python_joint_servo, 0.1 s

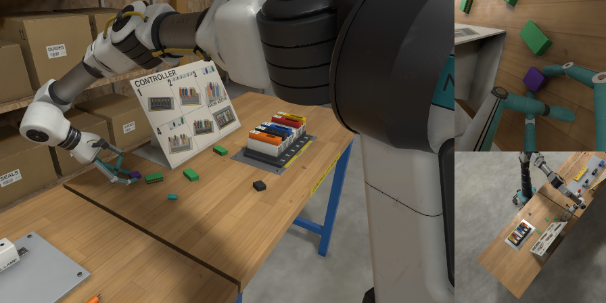R joints 70 84 -117 45 -89 86 136, 92 -807 880, -69 -7 -72, 71 9 -70, 58, tips 0 53 154, 23 14 199, -23 13 199. Torso joints 455. Base. Camera 282 36 1398, -46 -75 -48, -85 52 2
arm.servo_j([1.218, 1.460, -2.045, 0.785, -1.550, 1.506, 2.376])
arm.gripper.move(0.058)
arm.move_thumb(0.000, 0.053, 0.154)
arm.move_index(0.023, 0.014, 0.199)
arm.move_middle(-0.023, 0.013, 0.199)
torso.move(0.455)
base.move(0.000, 0.000, 0.000)

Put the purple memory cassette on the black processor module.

arm.servo_j([1.218, 1.461, -2.045, 0.786, -1.550, 1.505, 2.376])
arm.move_thumb(0.000, 0.054, 0.154)
arm.move_index(0.020, 0.012, 0.199)
arm.move_middle(-0.023, 0.014, 0.199)
